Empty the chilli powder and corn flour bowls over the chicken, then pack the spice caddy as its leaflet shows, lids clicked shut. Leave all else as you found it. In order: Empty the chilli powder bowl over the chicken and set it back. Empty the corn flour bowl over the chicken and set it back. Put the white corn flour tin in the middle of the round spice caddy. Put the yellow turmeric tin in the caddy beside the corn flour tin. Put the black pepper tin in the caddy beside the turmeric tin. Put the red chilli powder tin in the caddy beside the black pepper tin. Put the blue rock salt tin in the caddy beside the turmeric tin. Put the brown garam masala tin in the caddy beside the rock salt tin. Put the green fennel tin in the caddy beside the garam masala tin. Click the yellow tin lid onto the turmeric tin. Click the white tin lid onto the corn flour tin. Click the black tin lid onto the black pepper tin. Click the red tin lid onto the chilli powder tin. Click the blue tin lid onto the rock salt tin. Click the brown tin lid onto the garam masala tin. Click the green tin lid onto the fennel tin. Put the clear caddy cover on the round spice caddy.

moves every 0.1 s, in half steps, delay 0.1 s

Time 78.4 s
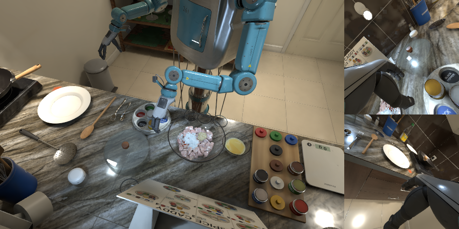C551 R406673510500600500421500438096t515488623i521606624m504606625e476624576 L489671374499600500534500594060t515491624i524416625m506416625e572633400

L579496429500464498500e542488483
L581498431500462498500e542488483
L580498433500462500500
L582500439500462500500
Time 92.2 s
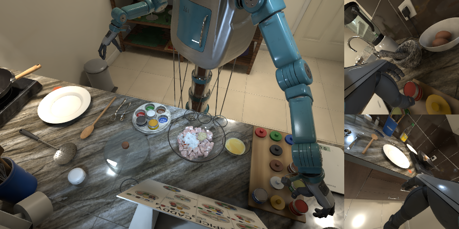C551 R406673510500600500421500438096t515488623i521606624m504606625e476624576 L613679296500600500428500569060t515491625i524416626m506416625e604613384

L498544502
L500538500
L500524500
hold
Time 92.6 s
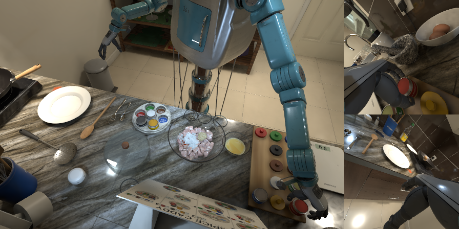C551 R406673510500600500421500438096t515488623i521606624m504606625e476624576 L612687296500600500428500569060t515491625i524416626m506416625e599614382

hold
Lt500498500i500502500m500503500
Lt500492500i500508500m500508500
Lt500488500i500511500m500511500
Lt500498500i500501500m500501500
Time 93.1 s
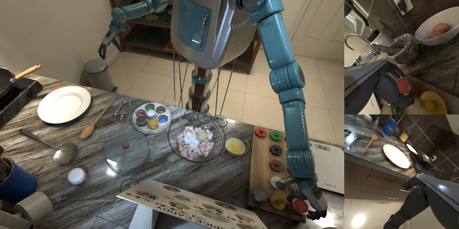C551 R406673510500600500421500438096t515488623i521606624m504606625e476624576 L612687296500600500428500569047t515485625i524423626m506423625e599614383

Lt500493499i500502499m500502499
Lt500488498i499504499m500505498
Lt501484497i499507499m500507498
hold
Lt501485497i499508499m500509498
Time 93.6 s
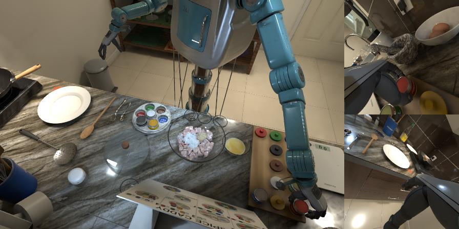C551 R406673510500600500421500438096t515488623i521606624m504606625e476624576 L612687296500600500428500569044t515482624i524423625m506423625e599614383

Li499509499
hold
hold
L500488500
L498474500
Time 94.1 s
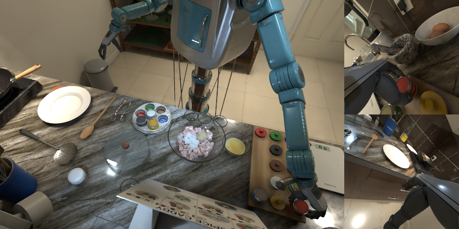C551 R406673510500600500421500438096t515488623i521606624m504606625e476624576 L612687296500600500428500569043t515482624i524424625m506424625e599614383

L483454504500508500500
L462438512500514500500e554494522
L437438521500520500500
L416448530502524500500
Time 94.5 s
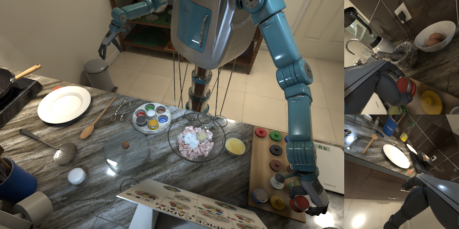C551 R406673510500600500421500438096t515488623i521606624m504606625e476624576 L605675299501600499434501575043t515482624i524424625m506424625e609613387

L403460535502526500500
L397470538502526502500
L396478542502526502500
L398484544500528500500
